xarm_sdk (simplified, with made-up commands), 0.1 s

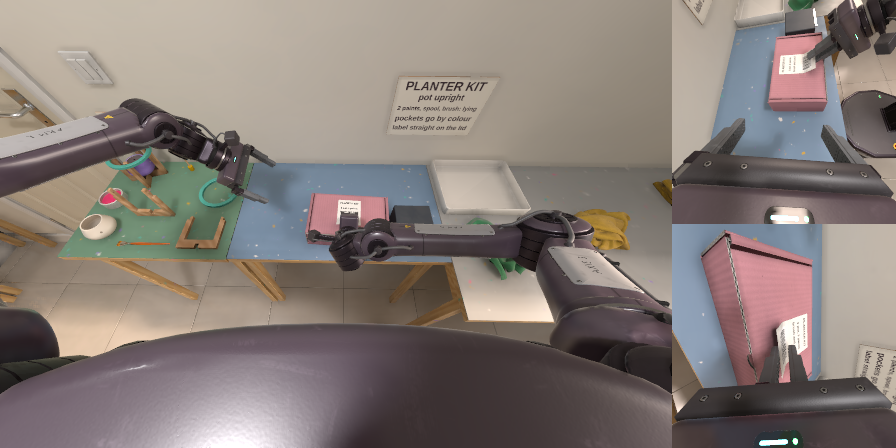R 491 -37 99, 77 -6 -64, 64 -4 77, 12. L 563 198 206, 11 -66 -75, -97 8 -21, 110. Base. Head 0 58. Camera 125 2 685, 52 0 -85, 0 -100 0
right.set_servo_cartesian([490.7, -37.2, 98.7, 129.9, 0.4, 85.8])
right.set_gripper_position(93)
left.set_servo_cartesian([563.4, 197.6, 206.2, -164.2, -39.1, -104.6])
left.set_gripper_position(847)
base.move(0.0, 0.0, 0.0)
head.move(0.1, 58.1)

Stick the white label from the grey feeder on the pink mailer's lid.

right.set_servo_cartesian([483.8, -36.3, 105.1, 129.9, 0.4, 85.8])
left.set_servo_cartesian([563.4, 197.4, 206.2, -164.2, -39.0, -104.6])
